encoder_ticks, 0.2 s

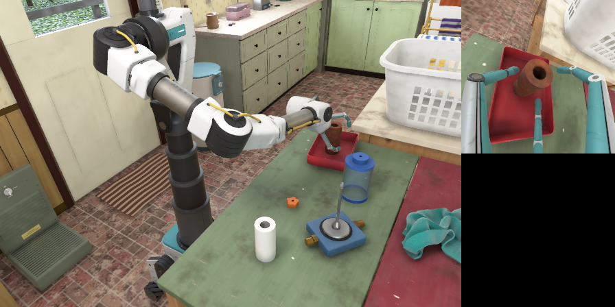R joints 65 4 -93 77 -121 32 -86, 496 354 88, 25 71 -66, 96 -27 7, 95, tips 0 -54 200, 46 27 199, -46 27 199. Torso joints 438. Camera 785 -776 771, -48 68 -56, 84 54 -7
2785,2094,995,2924,668,2409,1067,95,0,-54,200,46,27,199,-46,27,199,438

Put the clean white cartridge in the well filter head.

2800,2128,1004,2976,666,2429,1083,95,0,-54,200,46,27,199,-46,26,199,438
